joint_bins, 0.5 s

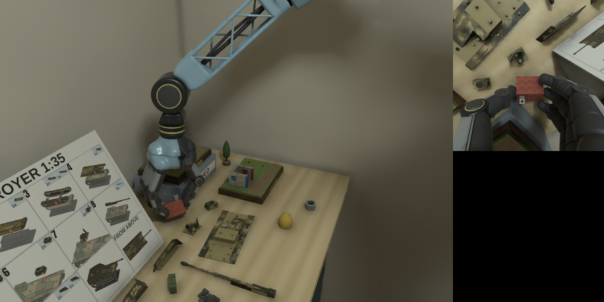R joints -30 92 45 64 -60 46 -26, 508 652 49, -10 7 -99, -29 95 10, 50, tips 0 -34 175, 30 29 177, 0 39 179, -30 30 177. Torso joints 820. Camera -302 630 610, 88 -13 -47, -15 -99 -1

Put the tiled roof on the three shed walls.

129 125 128 131 129 129 129 60 128 125 129 128 129 128 128 130 128 128 129 128 128
